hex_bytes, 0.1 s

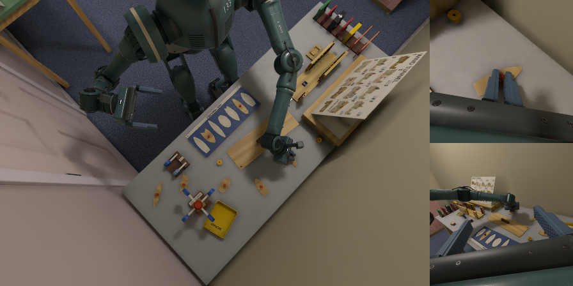R -198 758 258, 99 11 -9, -9 -7 -99, 110. L 331 1068 143, 62 77 -17, -27 0 -96, 10. Base. Camera 1827, -1 98 19, 100 1 0

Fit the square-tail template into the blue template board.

8008008008008008000008338057C1800800800FFF800800800
